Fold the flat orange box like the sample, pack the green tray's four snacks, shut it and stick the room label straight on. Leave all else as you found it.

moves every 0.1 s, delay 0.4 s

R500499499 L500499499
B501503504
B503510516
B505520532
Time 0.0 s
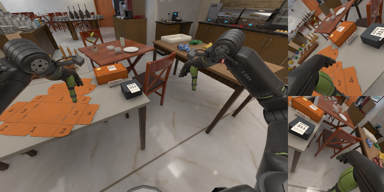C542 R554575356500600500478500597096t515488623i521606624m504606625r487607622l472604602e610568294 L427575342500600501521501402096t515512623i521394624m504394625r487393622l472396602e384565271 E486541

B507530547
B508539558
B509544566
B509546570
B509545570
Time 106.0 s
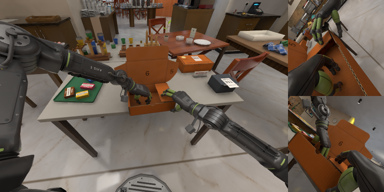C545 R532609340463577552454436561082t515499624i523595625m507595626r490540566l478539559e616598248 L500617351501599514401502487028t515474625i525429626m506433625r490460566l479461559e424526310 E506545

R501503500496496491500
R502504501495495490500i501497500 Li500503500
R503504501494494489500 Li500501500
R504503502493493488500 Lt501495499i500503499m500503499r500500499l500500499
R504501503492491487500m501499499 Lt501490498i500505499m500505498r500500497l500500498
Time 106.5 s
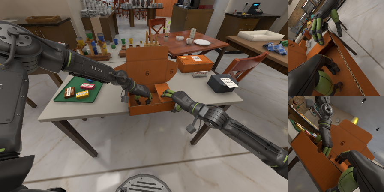C545 R533610339467581548446442561081t515499624i523595626m506595626r490540566l478539559e618593251 L500617351500599515401502488027t515474624i523431625m506433625r490460566l479461559e425526311 E506545

R504500504491491486500i500501500 Lt502486497i500508499m500507498l501500497
R504501504491491486500i500502500m501498500 L496511497t502487497i500509499r500500497
R505502506492488488500 Lt500508502i501502501m500495502r500500502l500500502
R505501508492486491500m500496501 Lt499512503r500500502l500500502
R506501509493485492500
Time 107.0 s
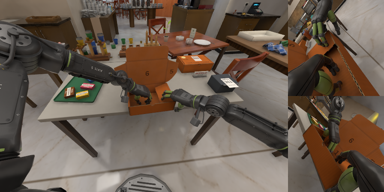C545 R536611340481592533427464558081t515499624i524593625m507597625r490540566l478539559e619580261 L500617351500599515401502488017t515466622i523431625m506437624r490460564l479461557e425526311 E506545

R505501510494485492500t500505500i500495500m499498501 Li501502501r500500501l500500501
R502501510500485493500m499500500 Lt500504501
R500500511506486495500t500505500
R499500511508486495500t500505500i499500500 Li501503500
R499500511509486495500t500505500
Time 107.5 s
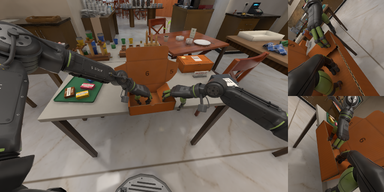C545 R540612343491598517410484540080t515500624i524593625m507596625r490540566l478539559e615575271 L500617351500599515401502488025t515472624i523431625m506433626r490460566l479461559e425526311 E506545

R499501511509487495500t500505500i499500500 Lt500503500i502503500
R499501511509487495500t500505500
R499501511509486495500t500504500
R498500510509487495500t500504500
R499500506506492497500t500504500 Li500504499
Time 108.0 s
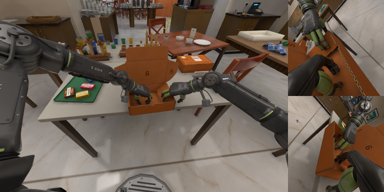C545 R540612349493596528401489513072t515508624i524593625m506596625r490540566l478539559e611576275 L500617351500599515401502488026t515473624i524432626m506433626r490460566l479461559e425526311 E506545

Lt499500500
Rt500503500
Rt500503500 Lt500499501
hold
Rt500498500 Li500505500
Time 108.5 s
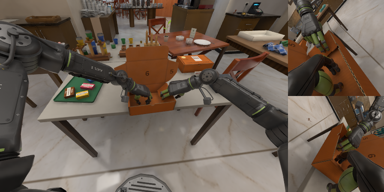C545 R540612353492592538400494494067t515514624i524594625m506596625r490540566l478539559e608577278 L500617351500599515401502487028t515475624i524432625m506433626r490460566l479461559e425526310 E506545

Rt500504500i499494501m500495501r500500499 Lt500499500
Rr500501498l501500499 Lt501500500
Rt500505499m500496500
Rt500504499i500493500m500497499l501500498 Li500505499
Rt500503499r500500499l500500499 Lt501499499
